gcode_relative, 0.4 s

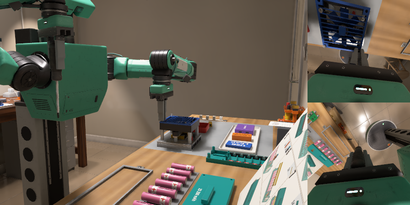R 334 -327 304, -1 0 -100, -95 32 1, 29. L 487 15 109, 0 0 -100, 3 -100 0, 7. Base. Camera 877 -852 309, -43 89 -15, 90 44 -1

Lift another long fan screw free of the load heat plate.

T1 G91 G1 X0.0 Y0.0 Z0.0 A0.0 B0.0 C0.0 S0.0
T2 G91 G1 X0.2 Y0.3 Z-1.0 A0.0 B0.1 C-1.0 S22.3
